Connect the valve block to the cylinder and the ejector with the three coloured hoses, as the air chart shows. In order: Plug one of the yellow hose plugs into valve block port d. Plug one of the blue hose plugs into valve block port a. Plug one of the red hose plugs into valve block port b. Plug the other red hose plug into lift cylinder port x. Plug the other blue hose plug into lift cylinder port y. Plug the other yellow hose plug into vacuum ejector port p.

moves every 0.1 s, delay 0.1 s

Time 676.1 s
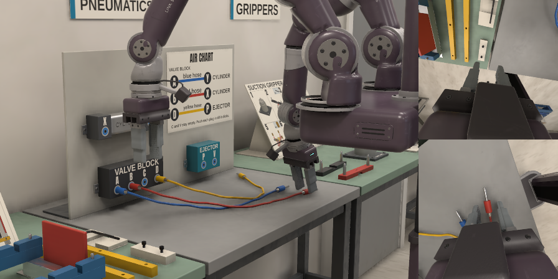C511 R568626692521597516561500421040e569502676 L468578573501600500559500581039e509464572

hold
hold
hold
R501500500
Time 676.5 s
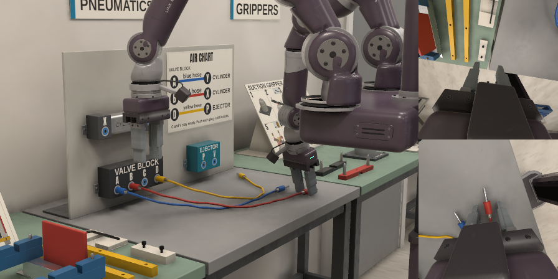C511 R568627692520597516561500421040e569504676 L468578573501600500559500581039e509464572

R501502500
R501503500
R501503500
R501504500
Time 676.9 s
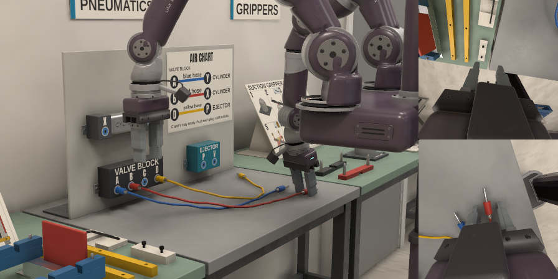C511 R568628692520597516561500421040e569504676 L468578573501600500559500581039e509464572

R501499500
hold
hold
hold
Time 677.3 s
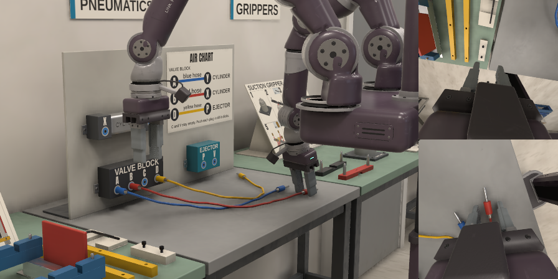C511 R568628692520597516561500421040e569504676 L468578573501600500559500581039e509465572

hold
hold
R500500499500501500500
R499500499500501500460
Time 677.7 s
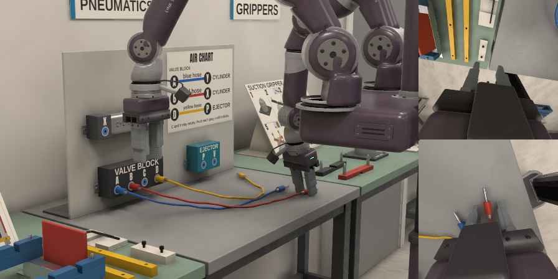C511 R568628692520597516561500421040e569504676 L468578573501600500559500581039e509464572

hold
hold
hold
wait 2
R500492498498500498500e498494500
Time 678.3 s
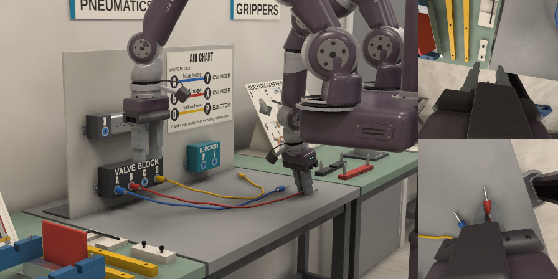C511 R568628692521597516560500420015e568504676 L468578573501600500559500581039e509464572

R497484496496500495500e493487500 Le498499500
R489476492495498492500e481482500 Le500500500
R479473487493494490500e473481496 Le502501500
R468470480490486489500e469481489 Le502501500
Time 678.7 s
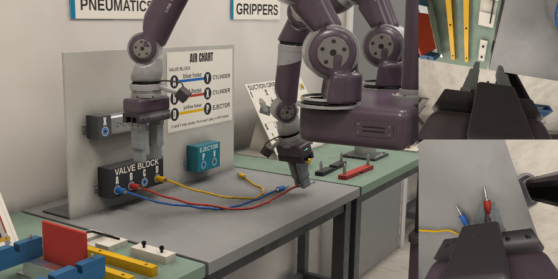C511 R565620690528595512562492422015e565500675 L468578573501600500559500581039e509464572

R459470475488479490500
R453472473489474494500
R450475473490473499500
R449478474492474502500
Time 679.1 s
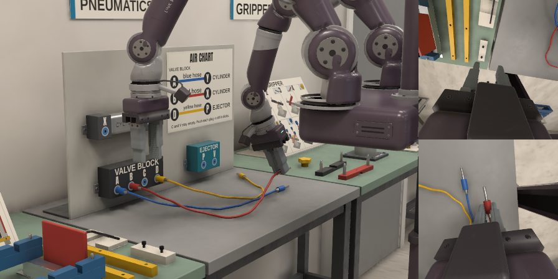C511 R547608679536593509581474447015e554492668 L468578573501600500559500581039e509465572

R447480475493474504500
R446481475494474506500
R445482474495473508500
R444483474497473509500
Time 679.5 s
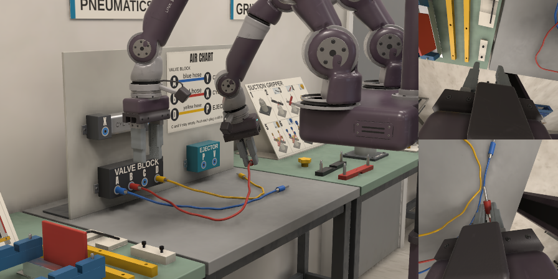C511 R525600668526596513596476483015e550489658 L468578573501600500559500581039e509464572

R444484475498473510500
R445485476498475516500
R447486477497478522500
R448486478495480526500
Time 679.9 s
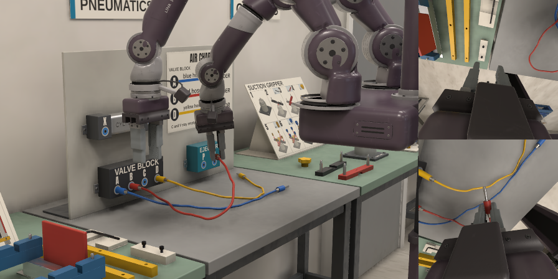C511 R502594657503599516598494520015e548488650 L468578573501600500559500581039e509464572

R449486477492480527500
R452487478491481526500
R455488479491482524500
R458489482491483522500
